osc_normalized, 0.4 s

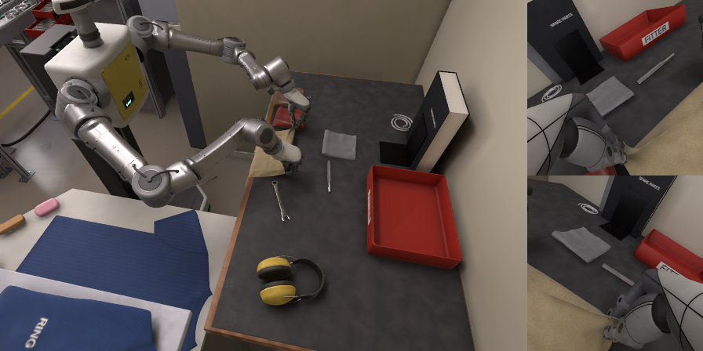R 769 -163 975, -7 13 -99, 99 15 -5, 0, tips 18 46 135, 25 55 136, 7 53 136, -12 52 132. L 770 63 978, -7 -13 -99, -99 15 5, 0, tips 18 -45 135, 18 -56 136, 6 -47 132, -11 -51 132. Base. Camera 822 -878 1820, -12 61 -78, 98 19 -1

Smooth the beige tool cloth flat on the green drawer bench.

[0.000, 0.000, 0.000, 0.000, 0.000, 0.000, 1.00, 0.000, 0.000, 0.000, 0.000, 0.000, 0.000, 0.000, 0.000, 0.000, 0.000, 0.000, 0.000, 0.000, 0.000, 0.000, 0.000, 0.000, 0.000, 1.00, 0.001, -0.006, -0.001, 0.000, 0.000, 0.000, 0.000, 0.000, 0.000, 0.000, 0.000, 0.000, 0.000, 0.000, 0.000]
